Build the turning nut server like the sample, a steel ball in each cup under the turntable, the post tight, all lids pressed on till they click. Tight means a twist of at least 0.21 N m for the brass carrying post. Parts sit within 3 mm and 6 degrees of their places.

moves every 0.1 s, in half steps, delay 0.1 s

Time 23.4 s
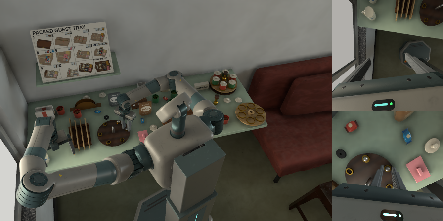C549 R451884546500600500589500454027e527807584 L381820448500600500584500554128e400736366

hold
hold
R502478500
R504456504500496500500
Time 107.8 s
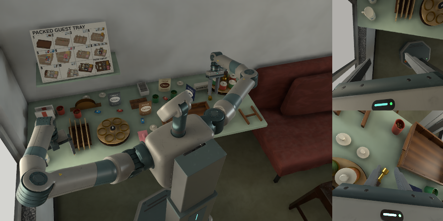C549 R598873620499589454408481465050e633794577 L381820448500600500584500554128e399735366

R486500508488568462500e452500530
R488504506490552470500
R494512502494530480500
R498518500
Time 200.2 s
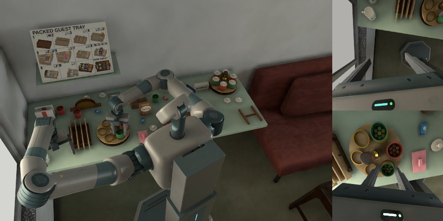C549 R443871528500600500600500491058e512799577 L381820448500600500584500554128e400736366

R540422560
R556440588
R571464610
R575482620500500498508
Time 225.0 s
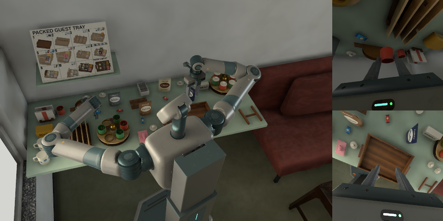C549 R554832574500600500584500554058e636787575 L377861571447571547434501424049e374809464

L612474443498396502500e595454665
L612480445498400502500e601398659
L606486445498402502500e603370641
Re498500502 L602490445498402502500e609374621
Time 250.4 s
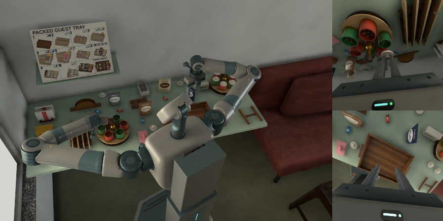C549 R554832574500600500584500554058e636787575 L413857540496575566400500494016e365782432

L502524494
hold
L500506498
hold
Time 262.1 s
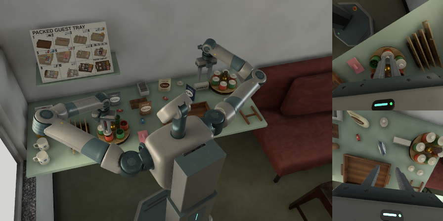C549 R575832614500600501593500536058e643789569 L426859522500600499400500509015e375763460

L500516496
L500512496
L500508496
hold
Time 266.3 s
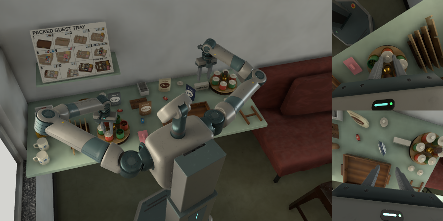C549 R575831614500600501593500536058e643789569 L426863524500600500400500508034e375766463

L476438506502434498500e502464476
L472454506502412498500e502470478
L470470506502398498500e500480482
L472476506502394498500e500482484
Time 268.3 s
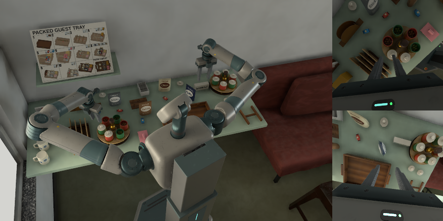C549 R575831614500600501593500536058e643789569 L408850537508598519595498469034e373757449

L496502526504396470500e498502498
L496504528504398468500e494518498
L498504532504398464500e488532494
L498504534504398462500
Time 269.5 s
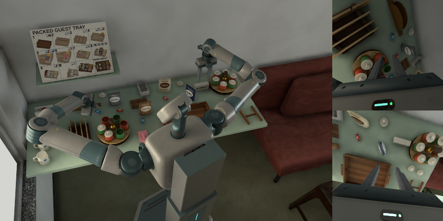C549 R575831614500600501593500536058e643789569 L406852557519587545490456589034e371764449

L498514556500412440500e500524524
L500522566502414436500e502530534
L502528572502416432500e502538540
L500534578502422434500e504542546
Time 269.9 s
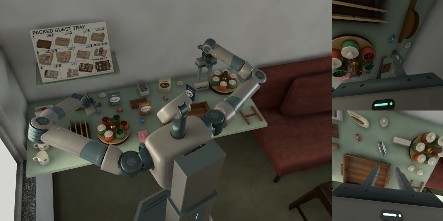C549 R575831614500600501593500536058e643789569 L406855566523581554440468573034e371767452

L492548584502440448500
L485560592500460464500
L479568600500478480500
L477568604500488490500
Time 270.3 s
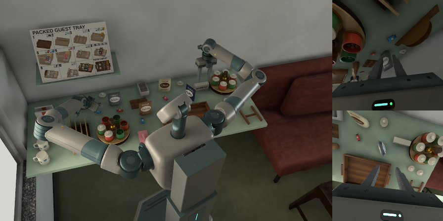C549 R575831614500600501593500536058e643789569 L405863581526574562413490548034e372775461

L479560604500494496500
L481548604502496498500
L485536602500494496500
L489530598500492496500
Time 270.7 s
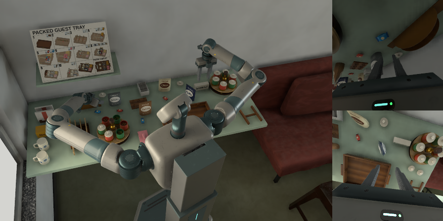C549 R575831614500600501593500536058e643789569 L402873599527573562411494545034e377791475

L493522594498490494500
L494518590498490494500e570552590
L494512586e578546590
L494508578500496498500
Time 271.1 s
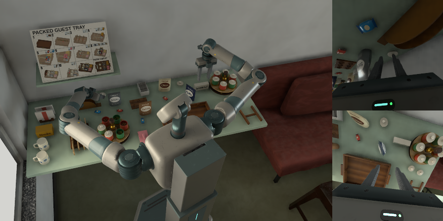C549 R575832614500600501593500536058e643789569 L401878615527573563408499540034e387802489

L496504560500496498500
L498502542
L498502524
L498498512
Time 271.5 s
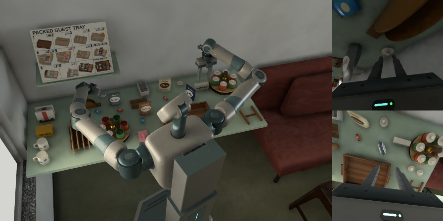C549 R575832614500600501593500536058e643789569 L400879625527573563408501538034e399808501

hold
L500498498
hold
hold
hold
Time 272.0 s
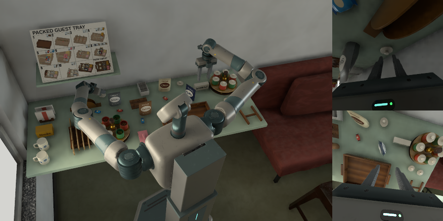C549 R575831614500600501593500536058e643789569 L400879627526573563408500538034e402809503

hold
L502496494
hold
hold
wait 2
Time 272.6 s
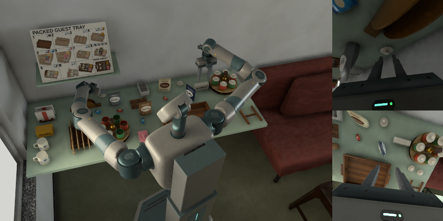C549 R575831614500600501593500536058e643789569 L400879627526573563408500538034e401808503

L502508498
L502520500
L502528500
L502524498
L502514498
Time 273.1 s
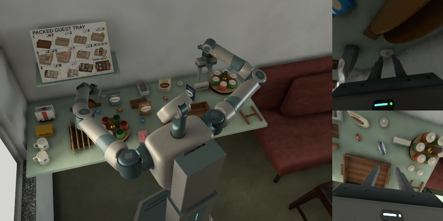C549 R575831614500600501593500536058e643789569 L400883627526573563408500538034e403811504

L500506496
hold
hold
hold
L500498496502500500474
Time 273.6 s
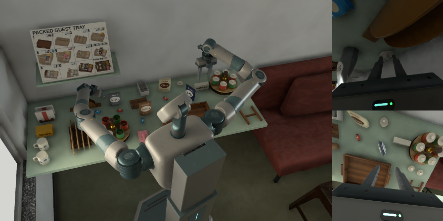C549 R575831614500600501593500536058e643789569 L400884627526573563408500538034e404813505

hold
hold
L500498496500500500500
hold
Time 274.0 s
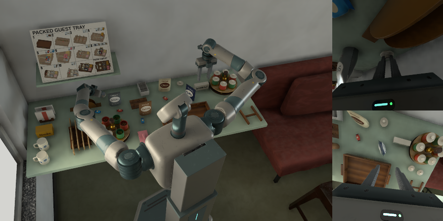C549 R575831614500600501593500536058e643789569 L400884627526573563408500538016e404813504

hold
hold
L502486490
L502474482
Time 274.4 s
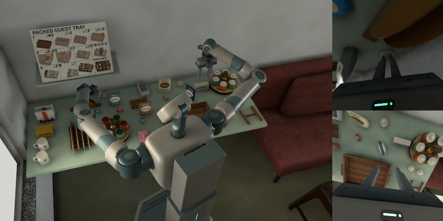C549 R575831614500600501593500536058e643789569 L400884627526573563408500538016e404813505

L502466468500502500500
L506466454500504500500
L506470438500508500500e442464446
L510476426500510500500
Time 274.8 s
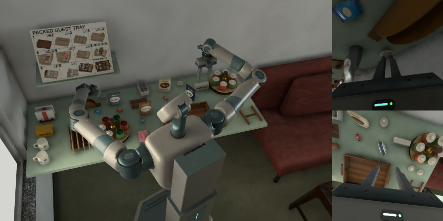C549 R575831614500600501593500536058e643789569 L400880622526573563408500539016e397808499

L510476418500516498500
L514478410500522498500
L515472406500526498500
L517468402500530500500
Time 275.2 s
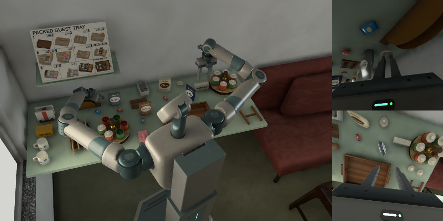C549 R575831614500600501593500536058e643789569 L402876609532573561412499547016e386803488

L521462398500532500500e456482430
L525456396498534498500
L527446396498532498500
L531436396498532498500
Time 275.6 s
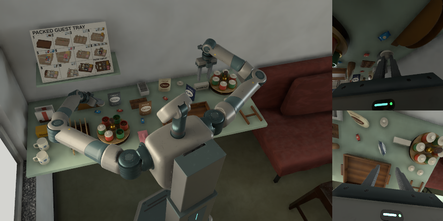C549 R575831614500600501593500536058e643789569 L406869590543573553423499563016e376798472

L535428394500528500500
L541428392500526500500e470462424
Re494498504 L547436390500520498500e472462420
L551450390500516498500e476468420
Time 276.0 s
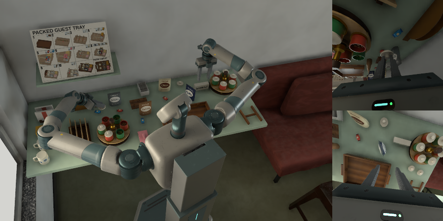C549 R575831614500600500593500536058e643789569 L411859575549573547431499573016e371793461

L549470396e480480424
L545488408498508498500e486486438
L532508434e492498460
L520524458e496510480
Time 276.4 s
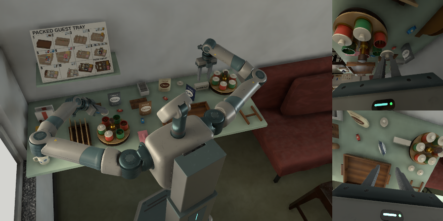C549 R575831614500600501593500536058e643789569 L420855557552573544436500577016e367788446

L508530478e498516492
L504526490e500514502
L502518494e500514504
L502510496
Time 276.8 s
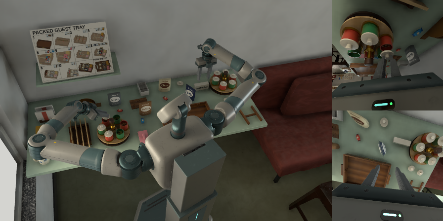C549 R575831614500600501593500536058e643789569 L421859555553573543436500577016e366789444

L500502498
hold
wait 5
L500500500
hold
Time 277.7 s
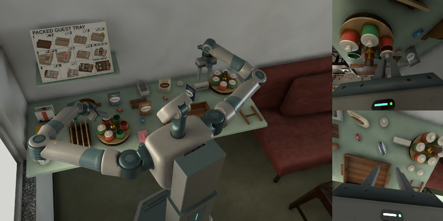C549 R575831614500600501593500536058e643789569 L421860555553573543436500577016e366791445

hold
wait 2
L500500496
L496502494
L494506492
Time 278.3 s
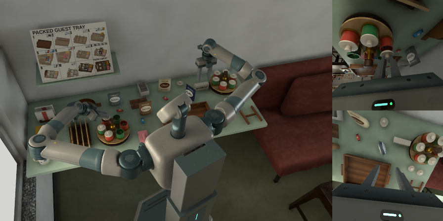C549 R575831614500600501593500536058e643789569 L421861555553573543436500577016e366791445

L492508492
L494510492
L496510494
L498512496
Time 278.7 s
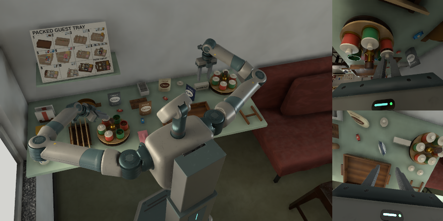C549 R575831614500600501593500536058e643789569 L419862554553573543436500577016e366792444

L498512498
L500514498
L500514498
L502514498
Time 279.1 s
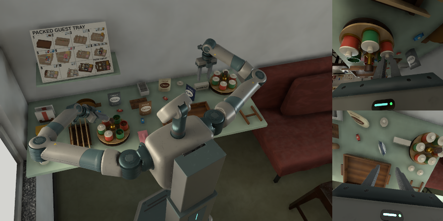C549 R575831614500600501593500536058e643789569 L419865554553573543436500577016e366793444

L500516496
L500522496
L500524496
L500500498500500500500
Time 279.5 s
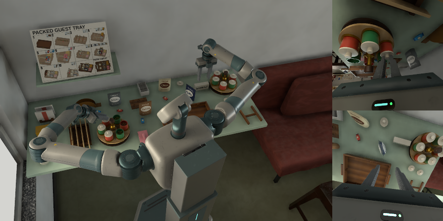C549 R575831614500600501593500536058e643789569 L419865554553572544436500577016e366794444

hold
L500500498498500502500
hold
hold
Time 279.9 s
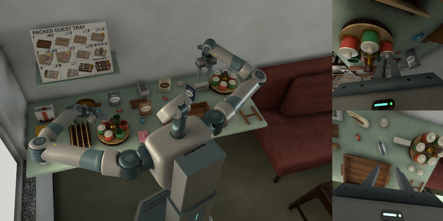C549 R575832614500600501593500536058e643789569 L419865554553572544436500577016e366794444

hold
hold
L502500496498500500515
L502500496498500500514
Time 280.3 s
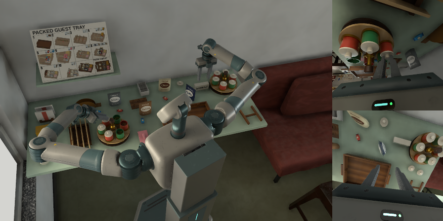C549 R575831614500600501593500536058e643789569 L419865554553573544436500577025e366794444

hold
hold
hold
hold
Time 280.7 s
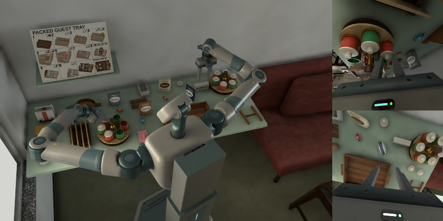C549 R575831614500600501593500536058e643789569 L419865554553573543436500577030e366794444

R488498514502502500500 L500476498
R474498534504504500500 L498452494502502502500
R452502564508508502500 L490418484504506508500
R436506586510510502476 L478402466504514514500
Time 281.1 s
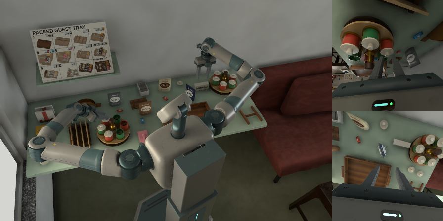C549 R573831617500600502594500535058e642789571 L419861554553573543437500577030e366792443

R427512600512512504500 L460396442506524524500e496444452
R423518606512512502500 L448406420508534532500e498442442
R423530606512512504500 L433424404510544540500
R425542604512512502500 L427440392508550542500
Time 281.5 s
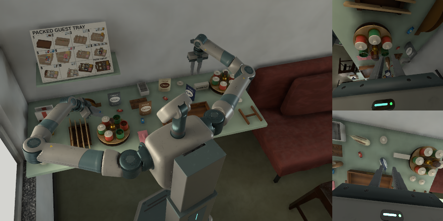C549 R561834635498600507596499528034e629790579 L412845544547579540449488585030e365783435

R431556600514512504500e418516540 L421452388508554544500
R435570592514512502500 L417462384506558544500
R444586582512510504500 L415470382504560544500
R452602568510508504500 L415476382502562542500
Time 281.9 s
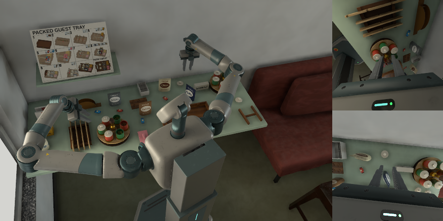C549 R549844651498599513598499522034e615793587 L399837526537587531482473595030e365779422

R464616554508506502500 L413482382498564542500e506496438
R472622540506504502500 L413484382496564540500e508496440
R484618526 L411488382494566538500e510494440
R492606512504502502500 L411490382494568536500
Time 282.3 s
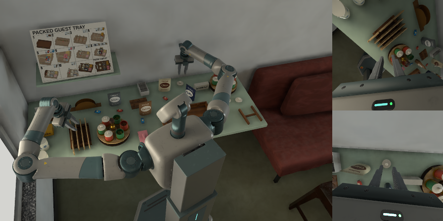C549 R543863661497599516598500518034e606799590 L384833507525595521523473593030e366778409

R498576504 L411492382490568534500
R500548500 L411494384488568532500
R500524498 L413496388486566530500
R500512500 L419498394486564528500
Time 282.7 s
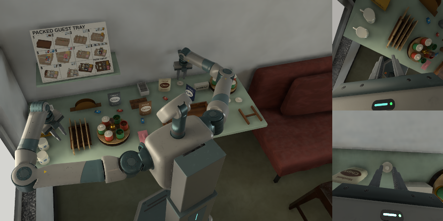C549 R542876662497598517598500518034e605806590 L369832488512599510561485577030e368779399

R502504498 L434498412486554522500
L452498434488540516500
L472498462492524510500
hold
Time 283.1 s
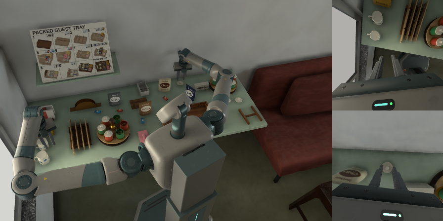C549 R542877662497598517598500518034e605807590 L358832475501600502583498556030e370782391

hold
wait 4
R502500500
R504500500
hold
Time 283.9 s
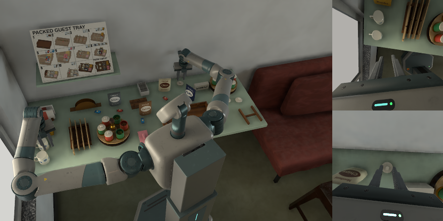C549 R542877662497598517598500518034e605807590 L357832474500600500584500554030e370782391

hold
hold
hold
R498514502
R496530504
